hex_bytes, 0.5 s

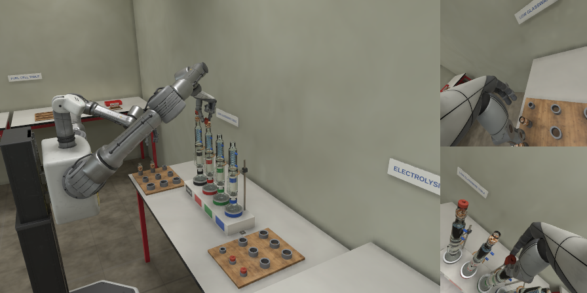R -75 433 1550, 0 100 -1, 83 1 55, 9, tips 15 32 134, 17 66 136, 7 49 67, -11 47 60. L -432 683 1943, 0 100 -1, -35 -1 -94, 62, tips 12 -11 134, 26 -90 135, 7 -90 135, -11 -43 71. Base. Camera 924, -1 35 94, 100 2 0

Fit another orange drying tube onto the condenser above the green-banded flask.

AACA1168C7FC7FA6B6FFF8008008008008008008008008008008008005FC5DBCC97FE8077CD658800800800800800800800800800800800800800800800
